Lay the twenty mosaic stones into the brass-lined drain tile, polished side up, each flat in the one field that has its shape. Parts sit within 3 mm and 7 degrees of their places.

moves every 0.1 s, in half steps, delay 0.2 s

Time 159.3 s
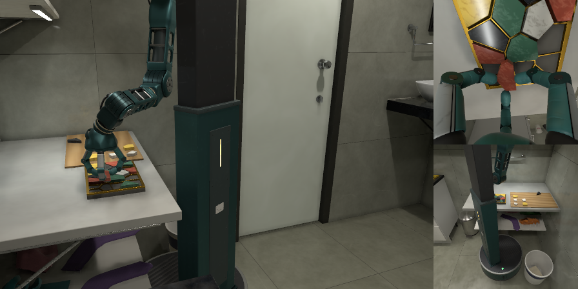C517 R412604509500600500596500473034t500474636i522513636m479512636e447539567

Rt500504497i497495497m500497499
R500500500i497495497m500497499
Ri497495497m500497499
Ri497495497m500497499
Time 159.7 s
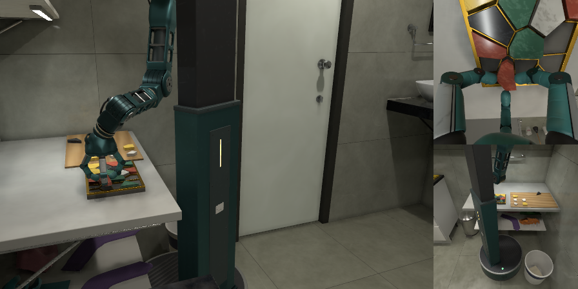C517 R413606507500600500598500480034t500474636i522513636m479512636e446538566

R500506502494502498500t500504498i496495497m500497499
R500512504490504497500i496495497m500497499
R502514502i496495497m500497499
R500514498i496495497m500497499
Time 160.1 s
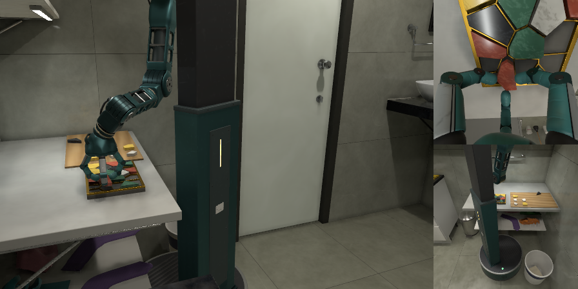C517 R413607507501600499598499479034t500475636i522513636m479512636e446538567

R500512498i496495497m500497499
R500510500t500503498i497496498m500498499
R500506500t500501500i499499500m500499500
R500502500t500499500i501500500m499500500
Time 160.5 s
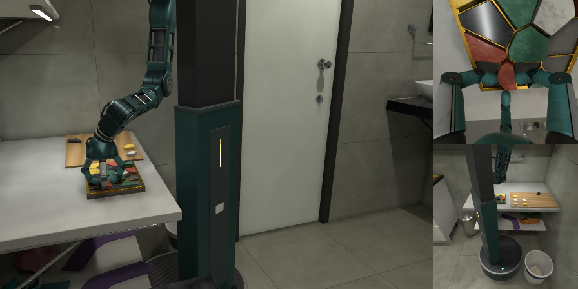C517 R413610507502600496597498478034t500475636i522513636m479512636e447539568

R500502500500500498500t500498500i501501500m499501500
Rt500497500i502501500m498501500
Rt500497500i503502500m497502500
Ri502501500
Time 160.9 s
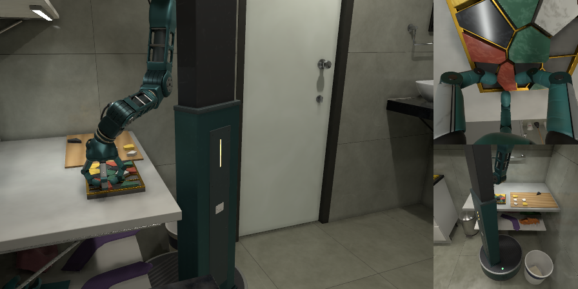C517 R413611507502600496597497478035t500474636i523513636m479512636e446539568

R500498500m497502500
R500486502
R498474508t500501501m500500501
R486468529i499499500
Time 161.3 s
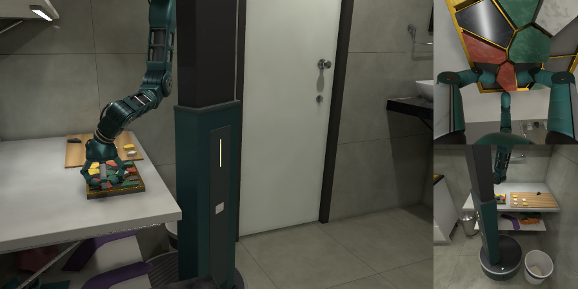C517 R413611507502600496597497478041t500471636i525515636m476514636e446539568

R475470559502498502500
R461480586502496502500
R452490606502496500500
R450498613502494500500
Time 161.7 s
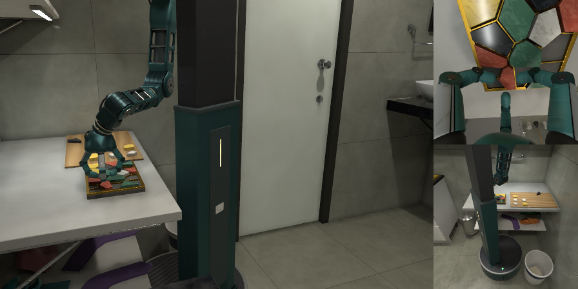C517 R409604516502600496598498479040t500472637i524514636m476514637e448540578

R450500615502494502500
R450500615502496502500
R448500613502496502500
R448500613504494504500
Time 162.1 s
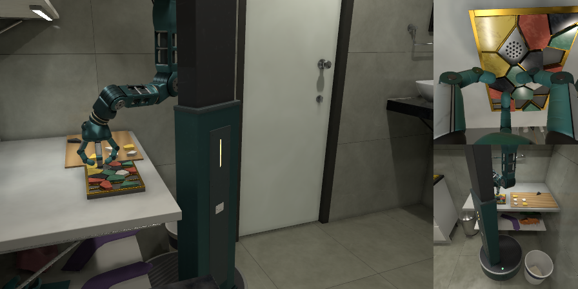C517 R399604537502600497598497482039t500472637i524514636m476514637e454541589

R448502613
R452504604504496502500
R457506592502496502500
R466512574502496502500
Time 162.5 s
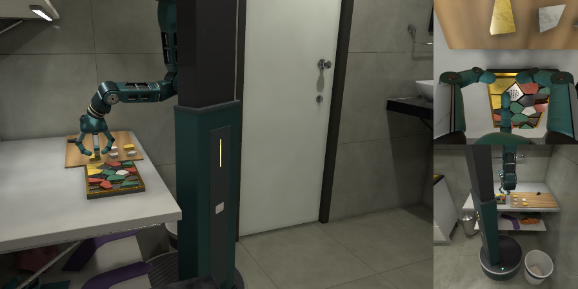C517 R389604562501600498599498485039t500472637i524514636m476514637e462540593

R473516555
R484518533
R491518516502500502500
R498512504
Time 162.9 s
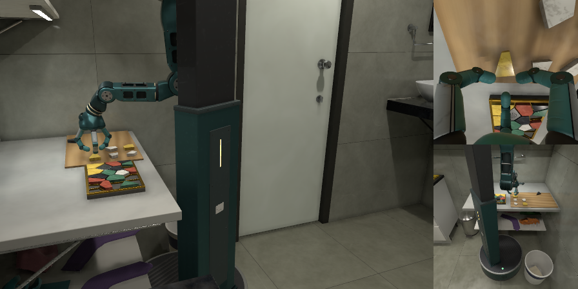C517 R381606578501600499599499488039t500472637i524514636m476514637e463540590

hold
hold
R500510500
R500520500500498500500
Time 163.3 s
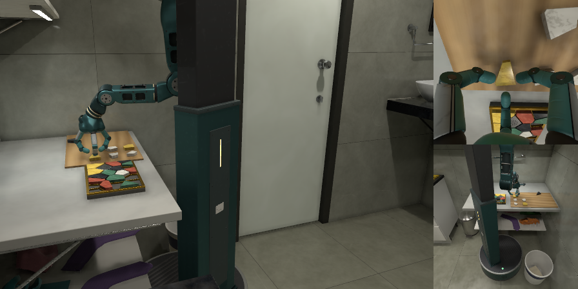C517 R380608580500600500599500488039t500472637i524514636m476514637e462540589

R500520500
R500514500t500502500i498499500m503498500
R500508500t500505500i496498500m505497500
Ri496498500
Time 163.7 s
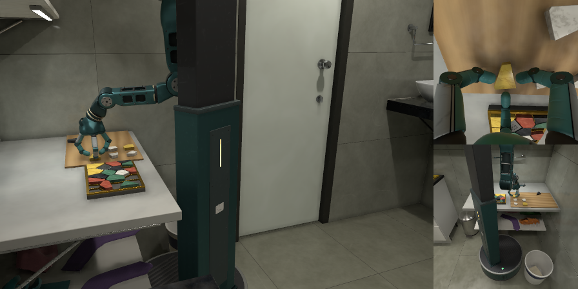C517 R380611580500600500599500489039t500472637i524514636m476514637e462541589

Rt500504500i496498500m505497500
Rt500498500i496498500m501500500
Rt500500499i498499499m503498498
Rt500502498i496497497m505497496
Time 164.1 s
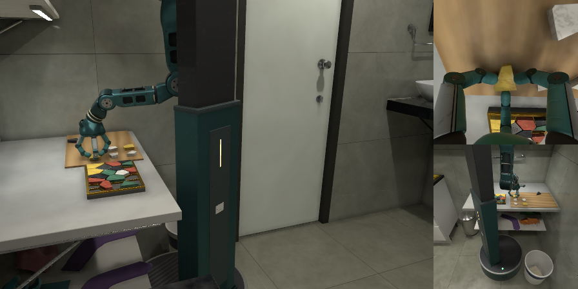C517 R380612580500600500599500489031t500476637i521512637m480512638e461541589

hold
R498498500t500504498i495497497m505497497
R498486500
R496474498500504500500
R489466485500518500500
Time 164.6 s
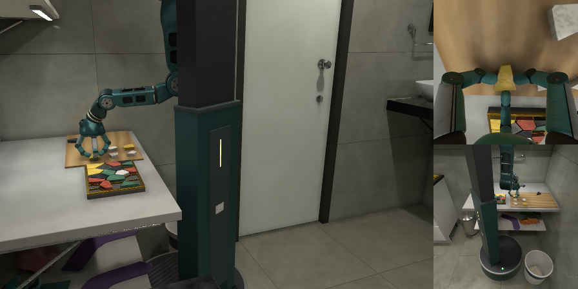C517 R380612580500600500599500489030t500475636i520512636m481511636e461541589

R478464471500534500500
R467468452500550498500
R461476436500564498500t500505497i494496496m506496497
R462486420500576500500t500506497i493496496m507496497
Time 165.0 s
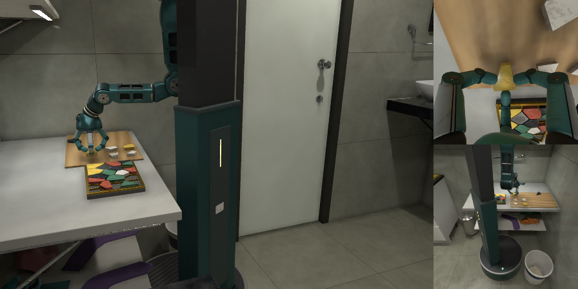C517 R378606577500600500597500476030t500475636i520512636m481511636e459541589

R469492408500582500500
R481494401498586502500m507496496
R495494400494588508500
R509490408481584517500
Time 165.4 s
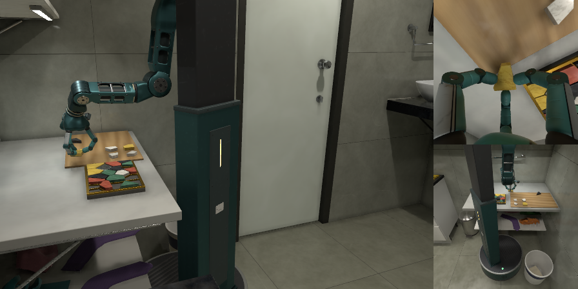C517 R370602561500600500571500430030t500475636i520512636m481511637e440540581

R521486417469578526500
R532484422458574528500
R540486426451574521500
R550490425448576505500
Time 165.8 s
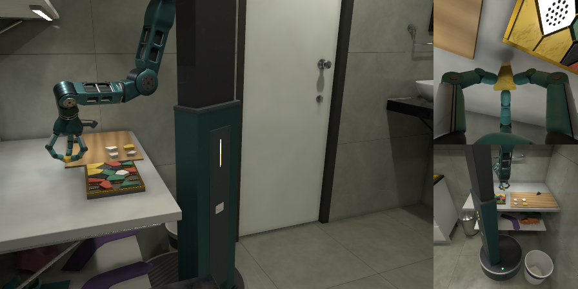C517 R371600540485598491518493402030t500475637i520512636m481511637e433537571

R560494425449578489500
R568496430451580473500
R575500440456578464500
R585500451462580456500
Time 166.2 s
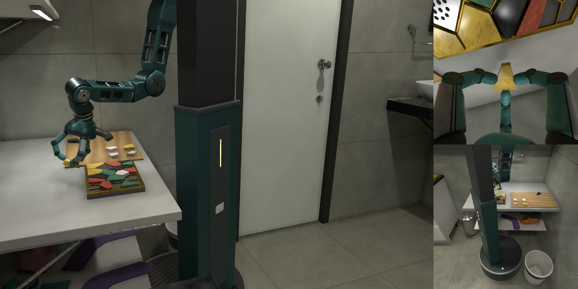C517 R381598524467590472465460415030t500475637i520512636m481511637e439539573

R590500463469580452500
R589504477481580451500
R585510489497578450500
R570516498515568453500
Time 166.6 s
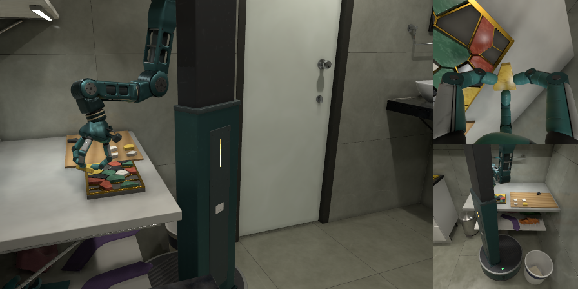C517 R398598512473590466415461464030t500475637i520512636m481511637e442540575

R556522503528556459500
R544522504532546470500
R534520508525538479500
R522520507515526487500
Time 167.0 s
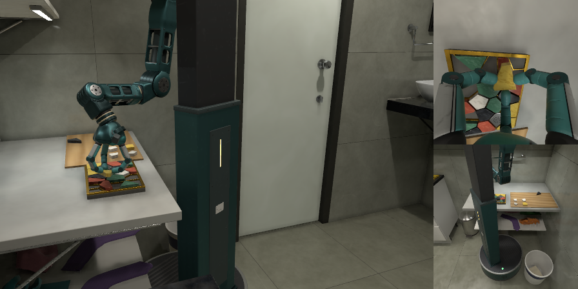C517 R414601512491598485401492510030t500475637i520512636m481511637e442540575

R512516507508514494500t500505497i494496497m506497497
R504510504i495496497m505497497
Ri495496497
R500500500i495496497
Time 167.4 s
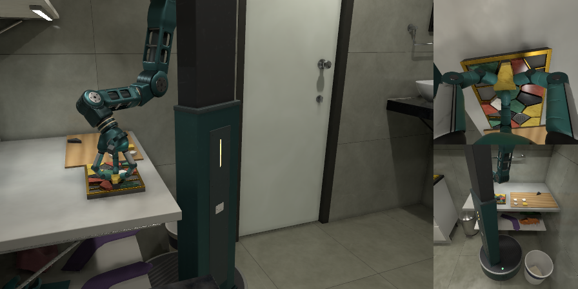C517 R420606514500600500405500530030t500475637i520512637m481511637e441539572

Ri495496497
R500500500
R500506500
R500512500500500498500
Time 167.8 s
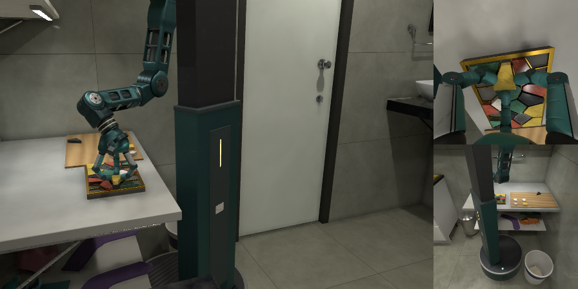C517 R420606514500600500405500530030t500475636i520512637m481511637e441539572

R500514500
R498514502
R500510502
R500504500t500503498i496497498m504498498
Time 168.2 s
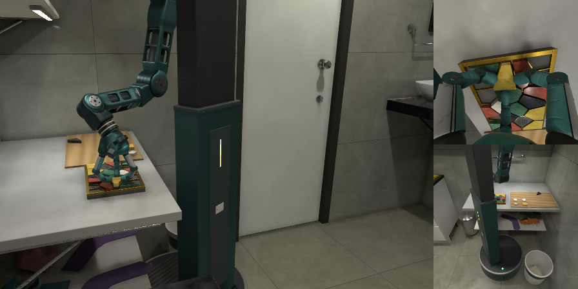C517 R420608514501600500405500530030t500475636i520512637m481511637e441539572

R500502500t500501499i499499499m501499499
R500502500t500499500i501500500m499500500
R500500500t500498500i501501500m499501500
R500498500t500498500i502501500m498501500
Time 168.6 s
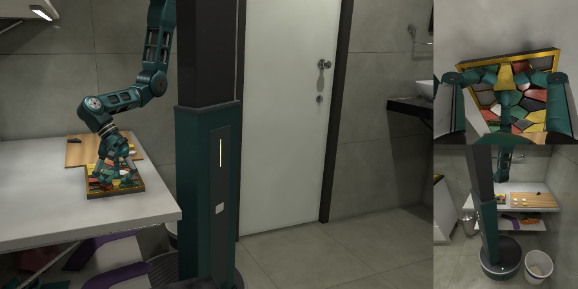C517 R420610514501600500405500530030t500475636i520512637m481511637e440539571

Rt500497500i503502500m496502500
Ri503502500m496502500
Rt500499500
hold
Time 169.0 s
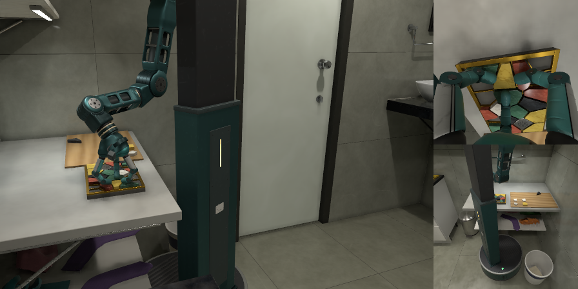C517 R420610514501600500405500530034t500473636i522513636m479512637e440539571

R500496500
R500486502500498502500
R498476506496496504500i501500500m499501500
R487468525483486511500
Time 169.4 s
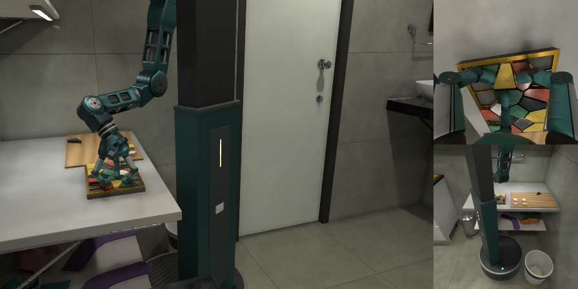C517 R420609514501600500405500530039t500472636i524514637m477514637e441539571

R473466547469472520500
R464470566462462534500
R456476576466456544500
R447484587485448547500
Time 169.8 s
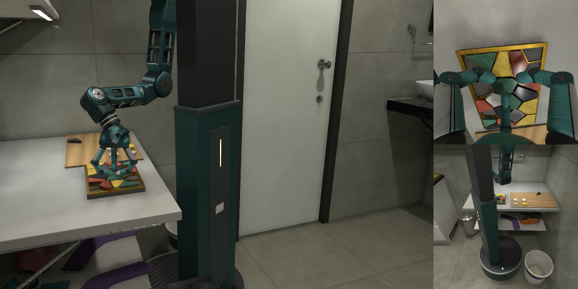C517 R415602520490598484402493516040t500472636i525514637m476514637e449541585

R439492597507444548500
R432498600526444543500
R430500600538444538500
R430500602546444535500
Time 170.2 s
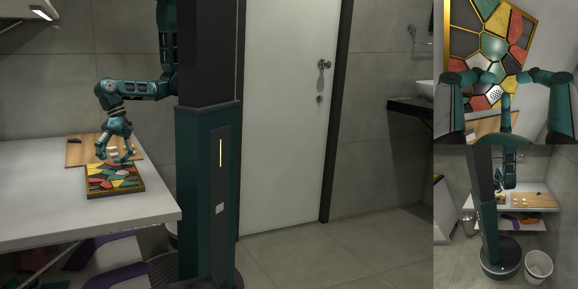C517 R405599537470590468408465486040t500472636i525514637m475514637e458541592

R430500602550446529500
R430500602553444521500
R428502600552444509500
R429506598548444493500
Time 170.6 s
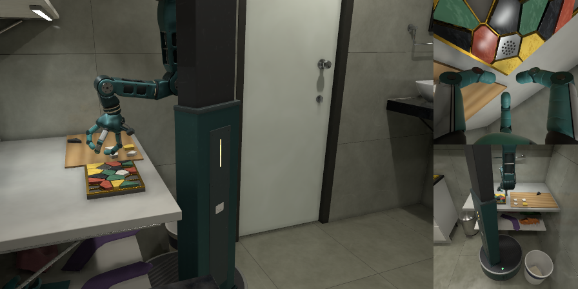C517 R390599559459589480434456439040t500472636i525514637m475514637e460541592

R431510594545444478500
R433514590536444466500
R433514588526444457500
R433512594516440461500
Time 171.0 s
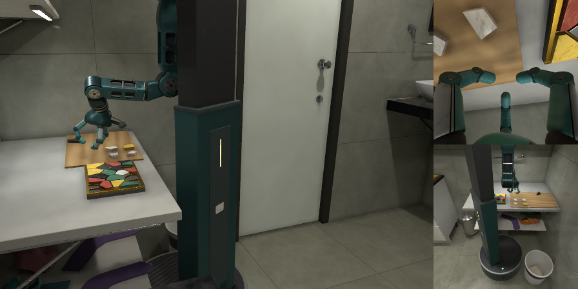C517 R376600580469595495466484407040t500472636i525514637m475514637e451541587

R430510600510436470500
R430504604505434482500
R430500604502432494500
R428500606502430500500
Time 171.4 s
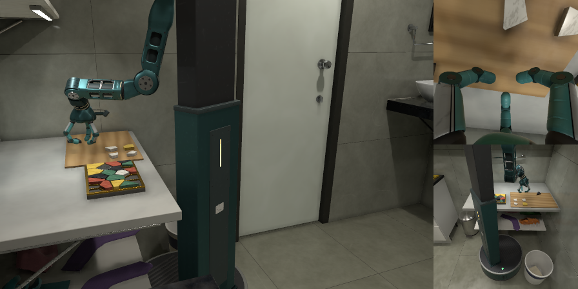C517 R363603600497600499509499400040t500472636i525514637m475514637e432539586

R430500602502432502500
R437502593502440504500
R445504581502448504500
R456510566502458502500
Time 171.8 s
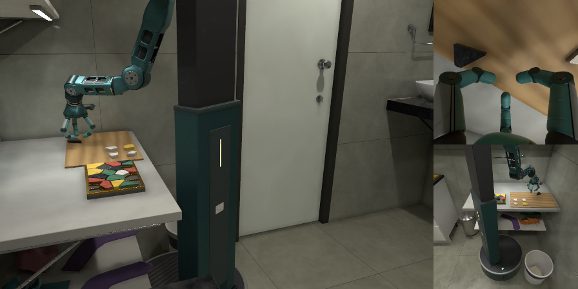C517 R348604622502600499555498417040t500472636i525514637m475514637e421535594

R465514548502468502500
R480518527500482502500
R491516514500492502500
R498510504
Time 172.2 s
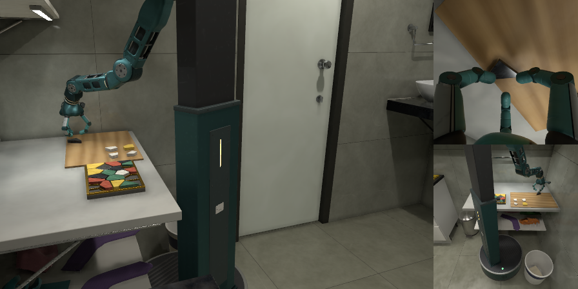C517 R339606637501600500579499438040t500472636i525514637m475514637e411529603

hold
hold
hold
R500512500
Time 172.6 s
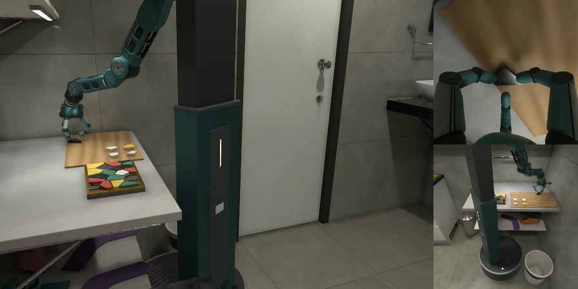C517 R338608638500600500581500441040t500472636i525514637m475514637e409528605

R500522500
R500520498
R500514498t500503500i497498500m503498500
R500508500t500505500i495497500m505497500
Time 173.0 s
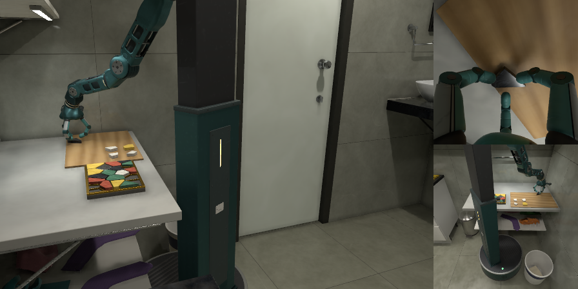C517 R338611638500600500581500441040t500472636i525514637m475514637e408527605

Rt500505500
Rt500499500i499500500m505497500
Rt500499500i499499499m501499499
Rt500501498i496498497m503498497
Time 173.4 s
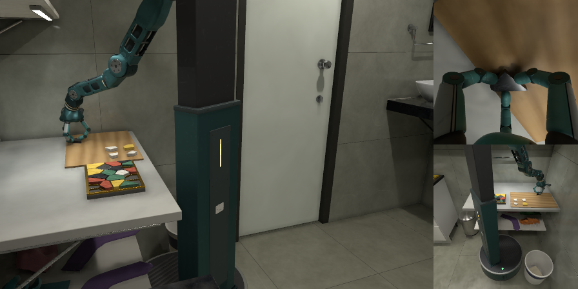C517 R338613638500600500581500441033t500476637i522512637m479512637e407526606

Rt500503498i494496496m505497496
Ri495497497m504498497
R500498500i494497497m504497498
R500490500
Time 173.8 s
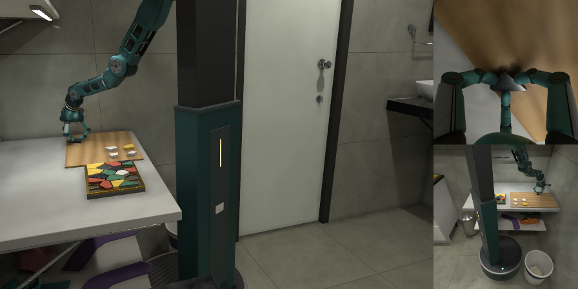C517 R338613638500600500581500441032t500475636i521512636m480511636e407526606

R500478498
R511462487500506500500
R524454469500512500500
R547462441500522500500t500503498
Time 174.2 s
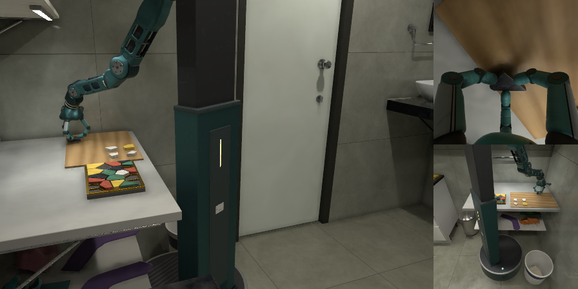C517 R338609638500600500580500441032t500475636i521512636m480511636e409527605

R565474413500532500500t500504498i494497497m506497497
R575488402500538498500i493496497
R578496400500540498500i493496496m507496496
R578500398500540498500
